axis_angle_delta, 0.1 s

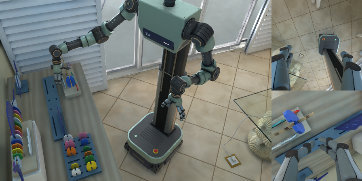R 545 -500 174, 17 14 -98, 75 63 22, 10, tips 0 -12 146, 12 15 147, -12 15 147. L 257 255 221, 0 0 -100, 0 -100 0, 126, tips 0 75 145, 12 -74 147, -12 -74 147. Base. Camera 1137 694 1375, -53 -45 -72, -67 75 3

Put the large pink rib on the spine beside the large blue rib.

right position: 0.2 0.4 0.1; rotation: -0.88 0.40 0.26 0.2; gripper: 1.0; thumb: 0.0 0.0 0.0; index: 0.0 0.0 0.0; middle: 0.0 -0.1 0.0
left position: 0.2 0.3 -0.1; rotation: -0.85 0.53 0.03 0.2
base: 1.7 1.8 4.1
